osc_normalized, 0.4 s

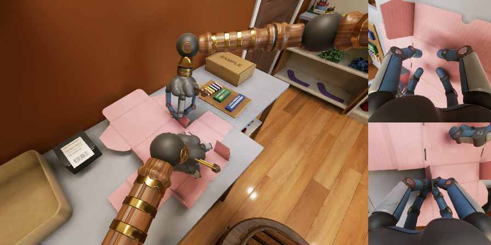R 740 -121 70, -11 30 -95, 72 68 13, 5, tips 0 -12 178, 12 1 178, 1 13 178, -11 -1 178. L 579 -26 34, 12 -48 -87, -84 42 -34, 59, tips 0 39 178, 39 0 179, 0 -40 179, -38 1 178. Base. Camera 379 229 623, 44 -46 -77, -73 -68 -1

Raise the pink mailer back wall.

[-0.141, -0.001, 0.049, -0.008, -0.235, -0.002, 1.00, 0.000, 0.000, 0.000, 0.000, 0.000, 0.000, 0.000, 0.000, 0.000, 0.000, 0.000, 0.000, 0.000, 0.000, 0.000, 0.000, 0.000, 0.000, 0.26, 0.000, 0.000, 0.000, 0.000, 0.000, 0.000, 0.000, 0.000, 0.000, -0.010, -0.012, 0.008, 0.000, 0.000, 0.000]
